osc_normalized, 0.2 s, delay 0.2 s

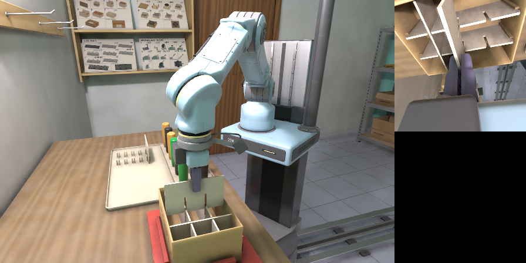R 677 220 150, 0 0 -100, -50 -87 0, 2. Camera 996 536 427, -68 -66 -33, -69 72 -2

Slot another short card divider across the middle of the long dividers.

[0.000, 0.000, -0.052, 0.000, 0.000, 0.000, 1.00]
